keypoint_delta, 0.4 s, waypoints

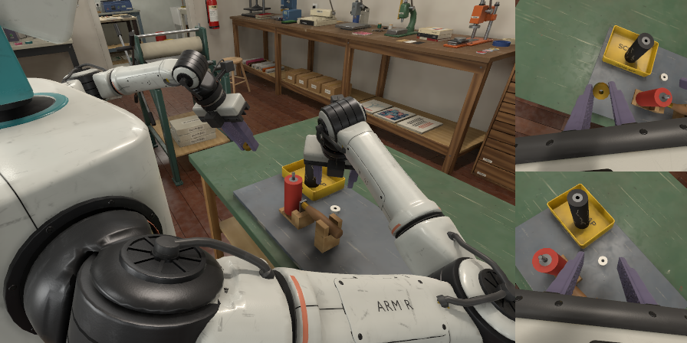R 167 417 596, 15 83 53, 96 1 -28, 62. L -42 379 721, 41 86 30, 82 -20 -53, 29. Base. Camera 550, -2 54 84, 100 4 0

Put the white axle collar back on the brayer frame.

R510565504501500499501499499 L500500500477505515523494485 B500500500
